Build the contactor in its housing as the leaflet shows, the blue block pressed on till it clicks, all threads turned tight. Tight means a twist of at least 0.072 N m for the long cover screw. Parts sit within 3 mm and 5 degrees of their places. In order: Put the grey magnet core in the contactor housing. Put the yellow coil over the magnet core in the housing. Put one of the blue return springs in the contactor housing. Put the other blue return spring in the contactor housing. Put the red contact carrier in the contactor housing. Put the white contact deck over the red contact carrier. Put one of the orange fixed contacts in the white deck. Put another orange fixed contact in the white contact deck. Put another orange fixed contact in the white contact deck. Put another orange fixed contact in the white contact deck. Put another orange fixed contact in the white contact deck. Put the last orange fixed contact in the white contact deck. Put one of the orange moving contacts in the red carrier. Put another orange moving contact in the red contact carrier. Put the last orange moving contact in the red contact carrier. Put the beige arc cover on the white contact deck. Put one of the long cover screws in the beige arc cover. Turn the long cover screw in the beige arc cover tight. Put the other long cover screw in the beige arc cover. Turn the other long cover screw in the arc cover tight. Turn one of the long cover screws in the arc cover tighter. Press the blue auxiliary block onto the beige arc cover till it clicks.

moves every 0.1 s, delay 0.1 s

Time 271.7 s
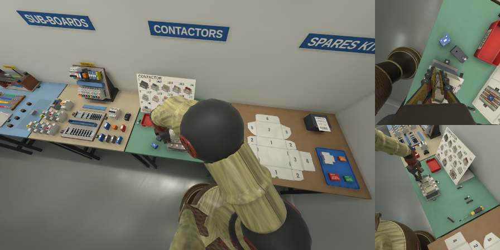C562 R470695333500600501481499598008e514549276

R501498503500563501500
R502498502500563500500
R502498502501564500500
R503498501501564500500
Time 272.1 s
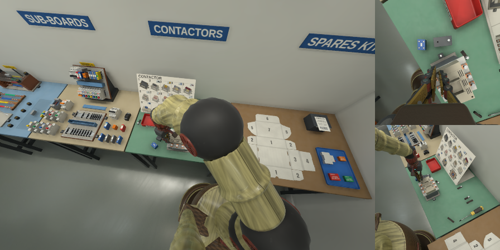C562 R471695334500600500563500577008e514550277

R504498501501563500500
R504498500500563500500
R504498499500563500500
R504498498500564500500
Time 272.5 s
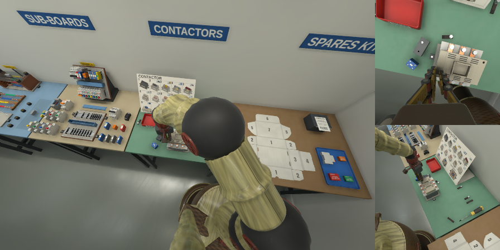C562 R472695335500600500600500501008e515550277

R504498498501564500500
R504498497501564500500
R503498496500563500500
R503498496500563500500
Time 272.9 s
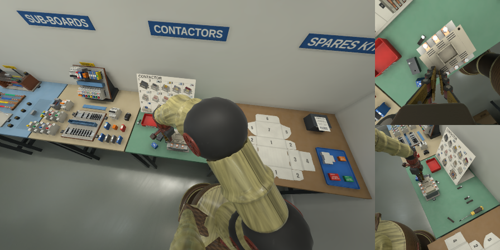C562 R473696334500600501564501423008e516549277

R502498495500563500500
R501498495500564500500
R500498495500564500500
R500497495500559500500
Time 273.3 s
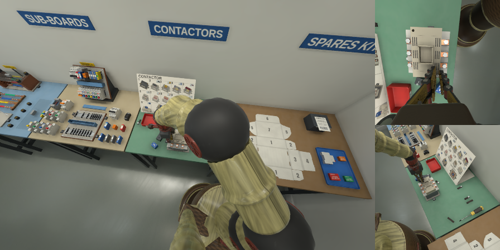C562 R474696333499600501482500402008e516549276

R500497496500539500500
hold
R501497498500503500500
hold
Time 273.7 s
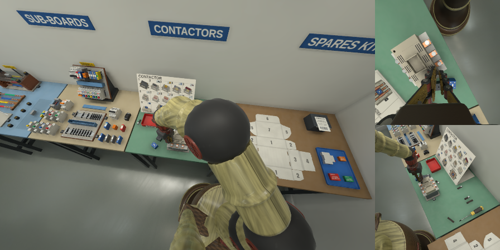C562 R474695332500600501441500419008e516548275

hold
R501497498500500500507
hold
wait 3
R500498499
